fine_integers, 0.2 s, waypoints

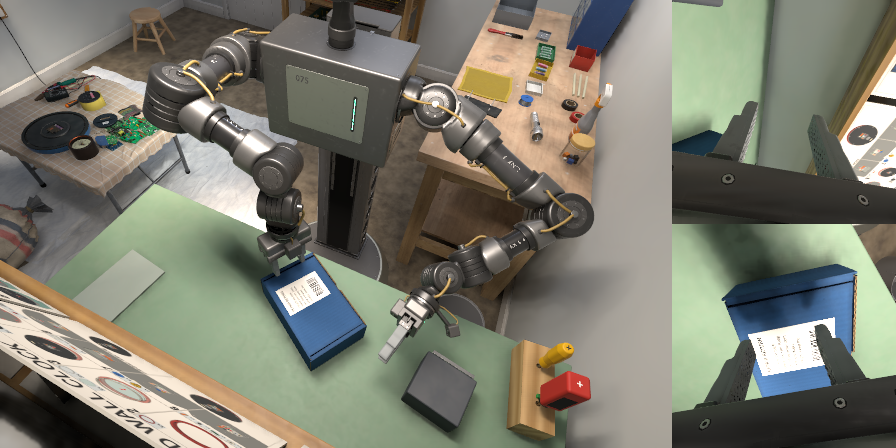R 473 61 146, 3 6 -100, -85 52 1, 59. L 586 343 144, 92 -28 -25, 24 -7 97, 50. Base. Camera 879 313 922, -58 -20 -79, -39 92 5
47321,6062,14584,-15142,26959,551,5855,58584,34321,14407,15435,11457,8778,5000,0,0,0

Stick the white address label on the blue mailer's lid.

48913,9994,11584,-14977,26955,584,2575,59717,35235,14807,15494,11493,8756,5087,-2,-2,8
